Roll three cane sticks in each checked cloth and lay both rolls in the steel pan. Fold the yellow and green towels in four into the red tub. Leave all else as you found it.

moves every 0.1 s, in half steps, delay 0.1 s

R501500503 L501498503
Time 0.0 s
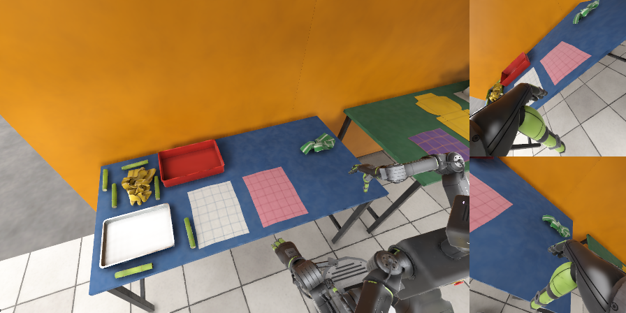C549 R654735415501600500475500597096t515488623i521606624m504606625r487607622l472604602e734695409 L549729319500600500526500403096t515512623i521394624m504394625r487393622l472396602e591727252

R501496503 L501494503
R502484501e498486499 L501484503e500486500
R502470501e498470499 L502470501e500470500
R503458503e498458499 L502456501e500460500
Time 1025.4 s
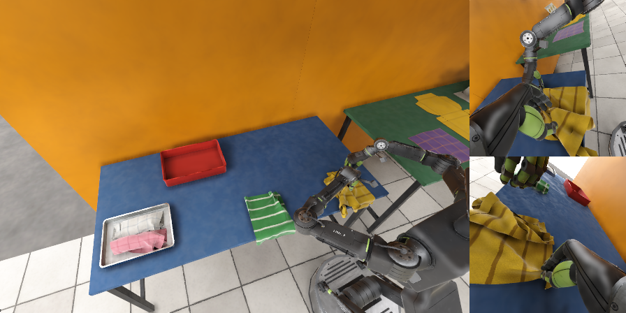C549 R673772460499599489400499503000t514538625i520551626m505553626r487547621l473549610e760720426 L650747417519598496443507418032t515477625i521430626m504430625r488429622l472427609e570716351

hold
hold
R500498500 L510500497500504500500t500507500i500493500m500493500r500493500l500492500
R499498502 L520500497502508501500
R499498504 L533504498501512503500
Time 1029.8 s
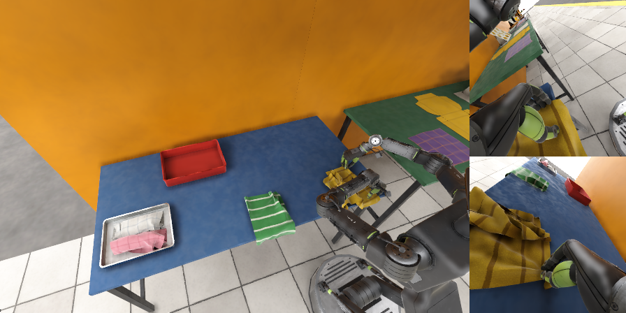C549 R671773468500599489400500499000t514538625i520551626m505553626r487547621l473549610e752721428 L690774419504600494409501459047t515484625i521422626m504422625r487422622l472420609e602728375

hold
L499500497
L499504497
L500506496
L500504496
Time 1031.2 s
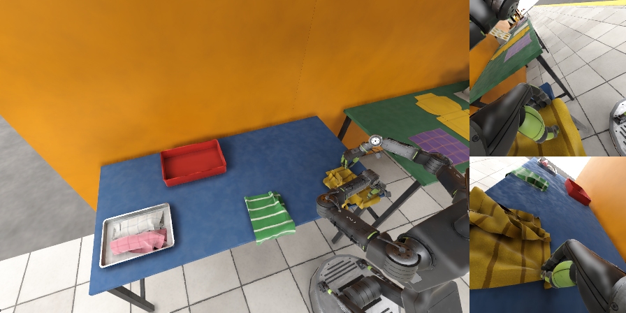C549 R671773468500599489400500499000t514538625i520551626m505553626r487547621l473549610e752721428 L690775419504600494409501459047t515484625i521422626m504422625r487422622l472420609e602728375

Lm500505500
L498506495i500506500m500505500r500505500l500504500
Lt500495500i500506500m500506500r500506500l500505500
Lt500495500i500506500m500505500r500506500
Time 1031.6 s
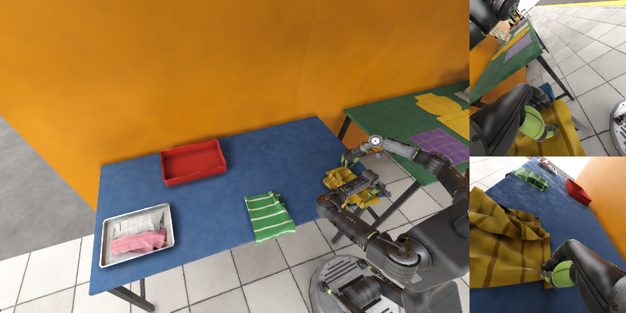C549 R671773468500599489400500499000t514538625i520551626m505553626r487547621l473549610e752721428 L690775419504600494409501459037t514480625i521429626m504428625r488428622l472424609e602728375

L499504497t501495500i500506500m500505500r500506500l500505500
Lt501494500i500506500m500505500r500506500l500505500
Lt501494500i500506500m500505500r500506500l500505500
Lt500494500i500506500m500505500r500506500l501505500
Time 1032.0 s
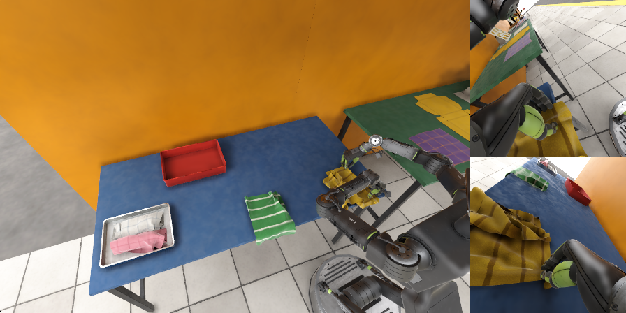C549 R671773468500599489400500499000t514538625i520551626m505553626r487547621l473549610e752721428 L690775419504600494409501459026t515476625i521437626m504434625r488436622l472431609e602728375

Lt500493499i500506499m500505500r500506500l501506500
Lt500493499i500506499m500505500r500506500l500506500
Lt500493500i500506500m500505500r500506500l500505500
L497504497t500495500m500504500r500506500l500505500
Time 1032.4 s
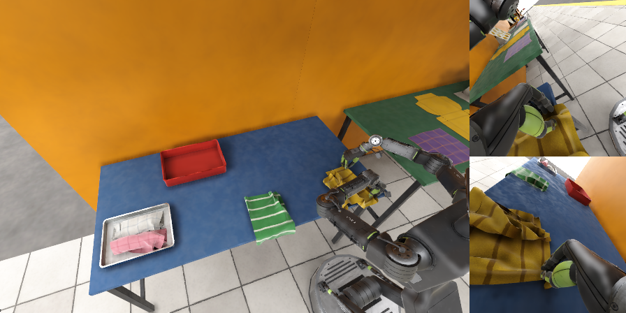C549 R671773468500599489400500499000t514538625i520551626m505553626r487547621l473549610e752721428 L690775419504600494409501459013t515470624i521444625m504440625r487443622l472438609e602728375

Lt500495500i500504500m500504500r500506500l500506500
L499506497t500493499i500506499m500505500r500506499l500506500
L499506497i500506499r500506499l500506500
Lt500498499m500505500r500505500l500506500
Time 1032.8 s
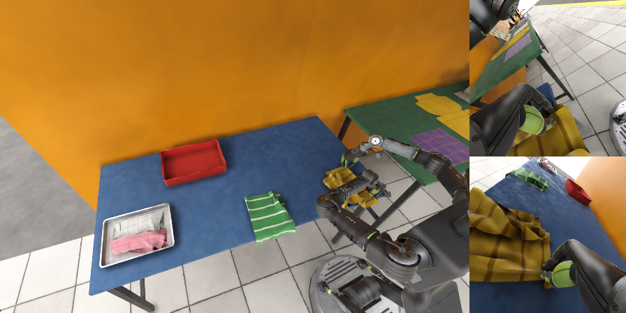C549 R671773468500599489400500499000t515538625i520551626m505553626r487547621l473549610e752721428 L690775419504600494409501459005t515467625i521449625m504444625r487450621l472444609e602728375

Li500504499m500505500l500506500
L497504497m500505500l501505500
Lt501490498i499503499m500501499
Lt502478493i499508496m501503497
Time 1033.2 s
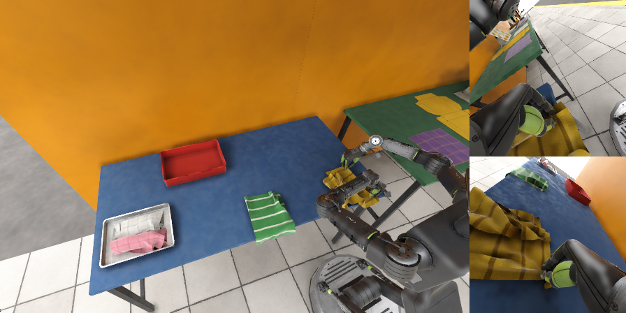C549 R672773468500599489400500499000t515538625i520551626m505553626r487547621l473549610e752721428 L690775419504600494409501459004t515469625i521451625m504447626r487453622l472450610e602728375

L497506497t504467487i498514494m501506496
Lt504467485i498516492m501507496
L500504496
Lt504471486m500507497
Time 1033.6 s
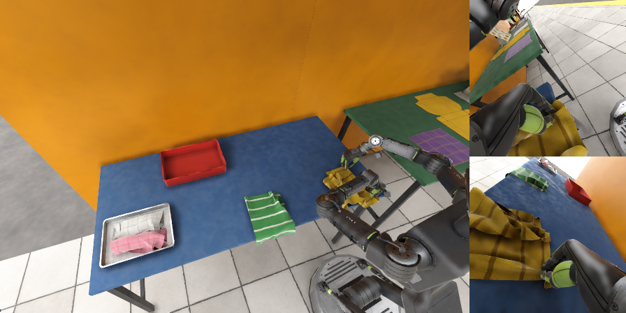C549 R671773468500599489400500499000t515538625i520551626m505553626r487547621l473549610e752721428 L690775419504600494409501459000t515462624i522449626m505448624r487453622l473451610e602728375

L498506495
hold
L497504492
hold
hold
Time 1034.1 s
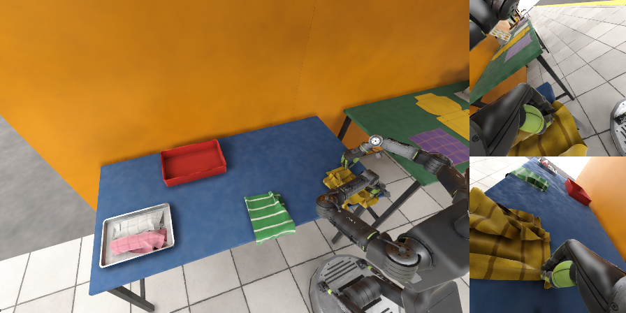C549 R671773468500599489400500499000t515538625i520551626m505553626r487547621l473549610e752721428 L690775419504600495409501459000t515461623i522449626m504449624r487453622l473451610e601728375

L498506495
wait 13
R499496497502500501500 L498502495
R501494498 L496498494498500499500
R501490498 L496492494497500497500
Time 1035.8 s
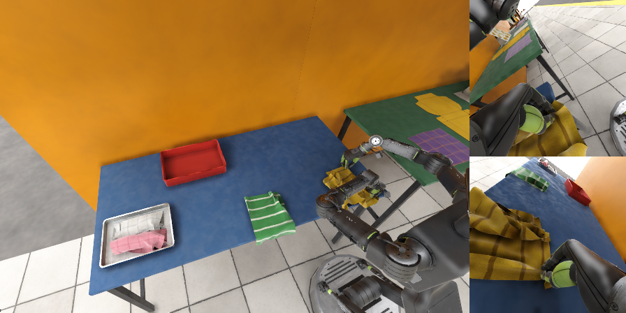C549 R671773468500599490400500499000t515538625i520551626m505553626r487547621l473549610e752721428 L690775419504600495409501459000t515461623i522449626m504450624r487453622l473451610e601728375

R499488497 L498488495497498497500
R499486497501500503500 L498482495
R501482496 L497478497499500497500
R501480496499500504500 L497476497500500496500
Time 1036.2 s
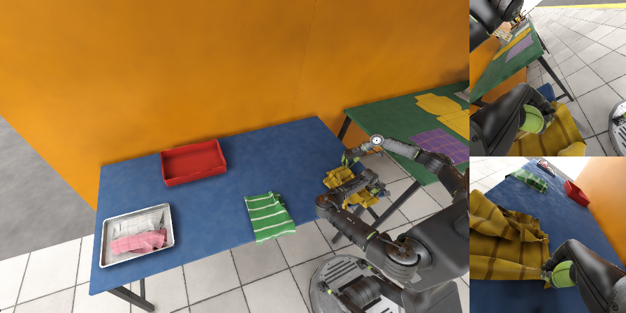C549 R671771468499599490400499499000t515538625i520551626m505553626r487547621l473549610e753720428 L689772419505600493409502458000t515460623i522448626m504450624r487453622l473451610e600728375

R499476497498500506500 L495474496498498495500
R499472497498500506500 L493470497498498495500i497520491
R499466497498500506500 L491466496498498493500
R498462495498500506500 L491462496500498494500
